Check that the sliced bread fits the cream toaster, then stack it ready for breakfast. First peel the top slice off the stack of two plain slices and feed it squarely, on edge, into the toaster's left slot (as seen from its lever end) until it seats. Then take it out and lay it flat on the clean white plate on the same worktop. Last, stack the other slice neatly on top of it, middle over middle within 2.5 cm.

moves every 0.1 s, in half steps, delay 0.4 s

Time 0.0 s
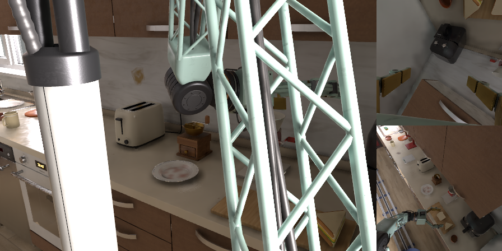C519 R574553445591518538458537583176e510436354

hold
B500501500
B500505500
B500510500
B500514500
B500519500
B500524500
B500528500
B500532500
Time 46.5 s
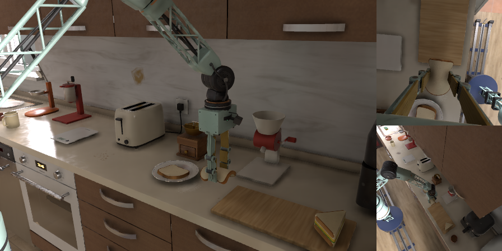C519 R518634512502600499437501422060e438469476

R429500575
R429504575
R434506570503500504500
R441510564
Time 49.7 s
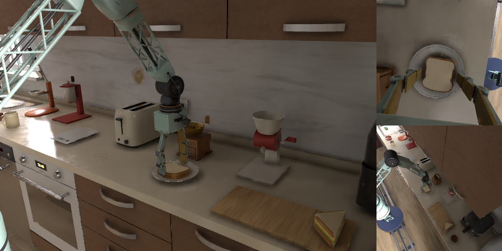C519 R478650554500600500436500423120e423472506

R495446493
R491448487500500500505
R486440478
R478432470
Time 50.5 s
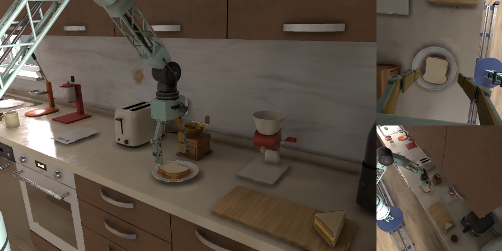C519 R475632550501600501436501423127e414460496

R494486491
hold
hold
hold
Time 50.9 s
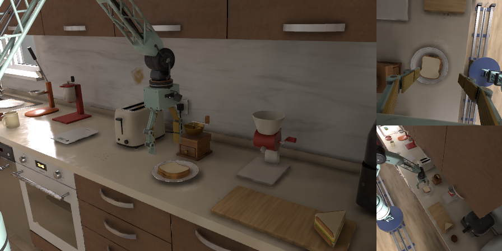C519 R471621544501600501436501423130e407453489

hold
hold
hold
hold
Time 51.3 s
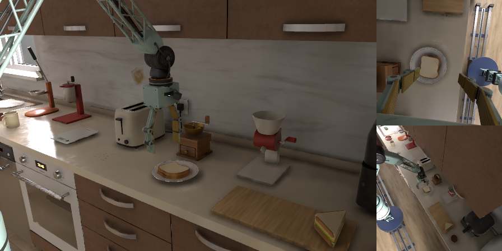C519 R471621544500600500436500423130e407453489

hold
hold
hold
hold
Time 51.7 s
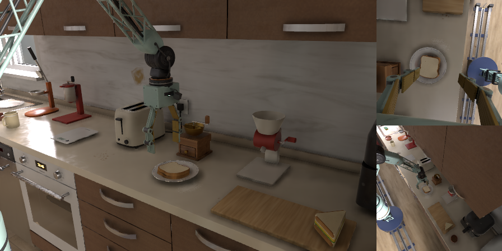C519 R471621544500600500436500423130e407453489

hold
hold
hold
hold
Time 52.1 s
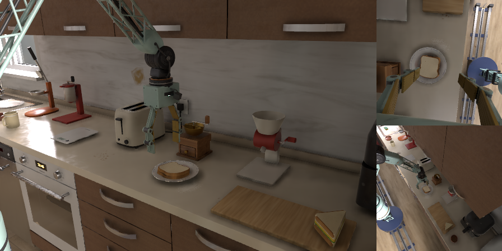C519 R471621544500600500436500423130e407453489

done
